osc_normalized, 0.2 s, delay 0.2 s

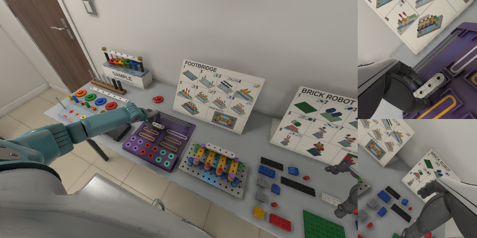R 383 -294 253, 0 0 -100, 100 0 0, 96, tips 15 -12 123, 21 106 124, 4 106 125. L 508 377 22, 3 0 -100, -100 -1 -3, 31, tips 15 -23 125, 24 -70 126, 6 -70 126. Base. Camera 110 33 670, 58 28 -77, 43 -90 0

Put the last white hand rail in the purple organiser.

[0.000, 0.000, 0.000, 0.000, 0.000, 0.000, -1.00, 0.000, 0.000, 0.000, 0.000, 0.000, 0.000, 0.000, 0.000, 0.000, -0.002, -0.024, 0.122, 0.000, 0.000, 0.000, 0.34, 0.000, 0.000, 0.000, 0.000, 0.000, 0.000, 0.000, 0.000, 0.000, 0.000, 0.000, 0.000]
